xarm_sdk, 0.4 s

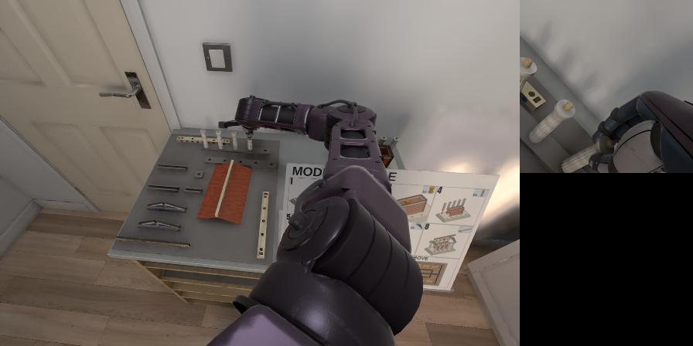R 463 -554 88, 1 -8 -100, 56 -82 7, 9, tips 12 29 104, 20 50 106, 6 50 105, -9 34 53, -18 33 48. Base. Head -56 50. Camera 93 -68 614, 36 -53 -77, -83 -56 0
arm.set_servo_cartesian([462.7, -553.9, 88.0, 176.0, 2.1, 34.1])
arm.set_gripper_position(91)
arm.move_thumb(12.2, 28.8, 104.4)
arm.move_index(20.4, 50.3, 105.5)
arm.move_middle(5.6, 49.9, 105.1)
arm.move_ring(-8.7, 33.7, 53.1)
arm.move_little(-17.8, 32.6, 48.1)
base.move(0.0, 0.0, 0.0)
head.move(-56.2, 50.2)

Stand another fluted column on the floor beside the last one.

arm.set_servo_cartesian([422.7, -563.4, 122.6, 177.0, 1.6, 26.7])
arm.set_gripper_position(0)
arm.move_thumb(13.0, 33.1, 103.3)
arm.move_index(19.6, 48.2, 104.8)
arm.move_middle(5.5, 49.0, 104.5)
arm.move_ring(-8.9, 33.9, 53.5)
arm.move_little(-17.8, 33.6, 47.4)
head.move(-56.0, 50.2)
